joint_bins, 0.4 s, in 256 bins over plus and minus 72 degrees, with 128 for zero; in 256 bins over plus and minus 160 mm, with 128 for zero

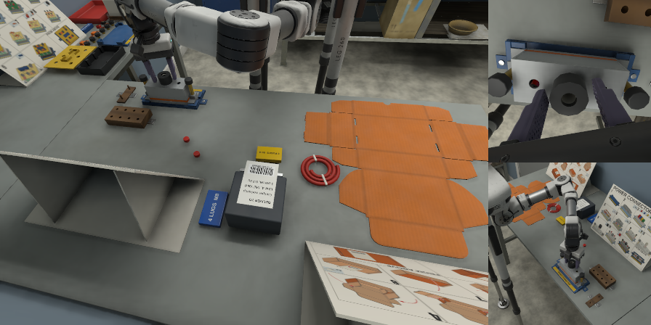R joints 11 103 83 115 76 90 35, 388 -409 96, 0 0 -100, 31 -95 0, 54. Torso joints 563. Base. Camera 996 -5 524, -57 -16 -81, -18 98 -7

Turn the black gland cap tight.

128 137 134 127 121 119 41 124 128 128 128 128
